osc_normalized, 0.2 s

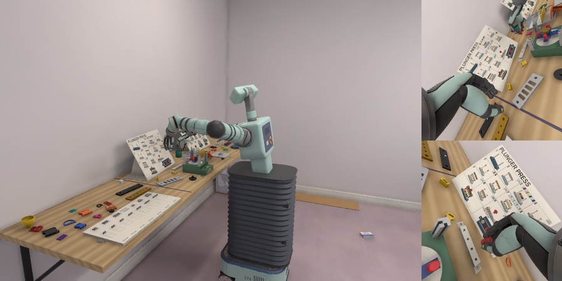R 583 15 151, 0 0 -100, 90 44 0, 6, tips 13 29 104, 21 46 105, 5 48 105. L 465 388 251, 0 0 -100, -88 48 -1, 23, tips 12 -22 105, 20 -57 105, 6 -57 105. Base. Camera -419 1827 687, 38 -90 -22, -92 -39 1

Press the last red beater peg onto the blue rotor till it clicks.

[-0.133, 0.009, 0.021, -0.002, -0.007, 0.222, 1.00, 0.000, 0.000, 0.000, 0.000, 0.000, 0.000, 0.000, 0.000, 0.000, 0.000, 0.000, 0.000, 0.000, 0.000, 0.000, 0.44, 0.000, 0.000, 0.000, 0.000, 0.000, 0.000, 0.000, 0.000, 0.000, 0.000, 0.000, 0.000]
